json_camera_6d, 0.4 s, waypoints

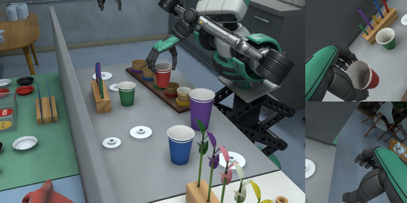R -212 -476 1678, 1 88 48, -100 -1 3, 76, tips 15 1 125, 21 92 126, 4 92 125, -12 92 122, -27 93 108. L 39 -133 1272, 1 88 47, 100 -1 0, 63, tips 15 -7 124, 21 -84 125, 4 -85 125, -12 -79 122, -27 -81 109. Base. Camera 1495, 0 -88 -48
{"right": {"position": [-0.212, -0.476, 1.678], "rotation": [-0.031, 0.482, -0.876, -0.999, -0.010, 0.030], "gripper": 0.076, "thumb": [0.015, 0.001, 0.125], "index": [0.021, 0.092, 0.126], "middle": [0.004, 0.092, 0.125], "ring": [-0.012, 0.092, 0.122], "little": [-0.027, 0.093, 0.108]}, "left": {"position": [0.039, -0.133, 1.272], "rotation": [-0.005, -0.467, 0.884, 1.000, -0.007, 0.002], "gripper": 0.063, "thumb": [0.015, -0.007, 0.124], "index": [0.021, -0.084, 0.125], "middle": [0.004, -0.085, 0.125], "ring": [-0.012, -0.079, 0.122], "little": [-0.027, -0.081, 0.109]}, "base": [0.000, 0.000, 0.000]}

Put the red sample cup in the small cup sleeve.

{"right": {"position": [-0.212, -0.476, 1.678], "rotation": [-0.031, 0.481, -0.876, -0.999, -0.010, 0.030], "gripper": 0.076, "thumb": [0.015, 0.001, 0.125], "index": [0.021, 0.093, 0.126], "middle": [0.004, 0.092, 0.125], "ring": [-0.012, 0.092, 0.122], "little": [-0.027, 0.094, 0.108]}, "left": {"position": [0.077, -0.159, 1.428], "rotation": [0.172, -0.467, 0.868, 0.985, 0.084, -0.150], "gripper": 0.048, "thumb": [0.016, -0.009, 0.124], "index": [0.021, -0.081, 0.125], "middle": [0.004, -0.085, 0.125], "ring": [-0.012, -0.079, 0.122], "little": [-0.027, -0.082, 0.109]}, "base": [0.000, 0.000, 0.000]}
